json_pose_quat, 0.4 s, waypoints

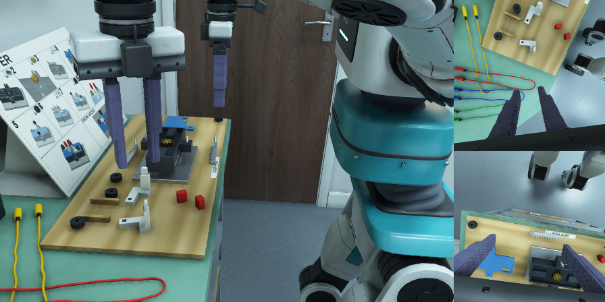R 392 -135 160, 0 0 -100, -8 100 0, 128. L 451 301 210, 0 0 -100, -84 -54 0, 34. Base. Camera 278 780 469, 9 -89 -45, -99 -11 3
{"right": {"position": [0.392, -0.135, 0.160], "rotation": [0.001, 0.042, -0.999, -0.001], "gripper": 0.128}, "left": {"position": [0.451, 0.301, 0.210], "rotation": [0.002, -0.879, 0.477, 0.000], "gripper": 0.034}, "base": [0.000, 0.000, 0.000]}

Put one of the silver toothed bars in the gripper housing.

{"right": {"position": [0.398, -0.123, 0.104], "rotation": [0.000, 0.042, -0.999, 0.004], "gripper": 0.088}, "left": {"rotation": [0.002, -0.878, 0.478, 0.000]}}
